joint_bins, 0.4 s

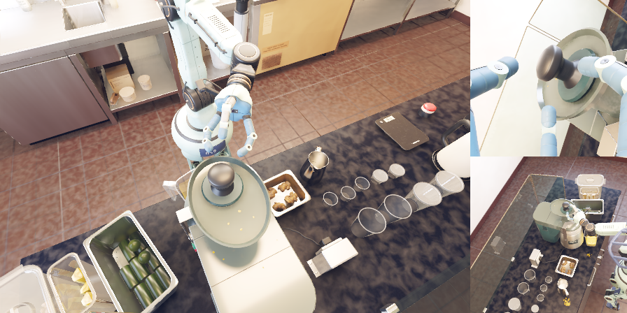R joints -12 -16 112 88 -48 101, 494 -89 558, 80 -59 -14, -11 9 -99, 67, tips 0 -42 146, 36 21 146, -35 21 146. Torso joints 290. Camera 790 -197 967, -52 23 -83, 42 91 -1

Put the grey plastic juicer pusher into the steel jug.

146 147 116 117 145 140 120 128 128 128 128 128 128 128 128 128 128
